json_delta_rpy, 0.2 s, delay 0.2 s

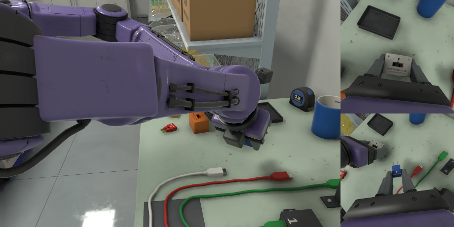R 649 0 90, 37 47 -80, 78 -63 -1, 27. L 681 152 23, 60 15 -79, 24 -97 0, 64. Camera 469 -475 439, 2 87 -49, 100 -6 -6

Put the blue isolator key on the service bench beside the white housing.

{"right": {"position": {"x": -0.1, "y": 0.5, "z": -0.2}, "grip": 0.00}, "left": {"rotation": {"roll": 0.1, "pitch": 0.2, "yaw": 0.0}, "grip": 0.80}}
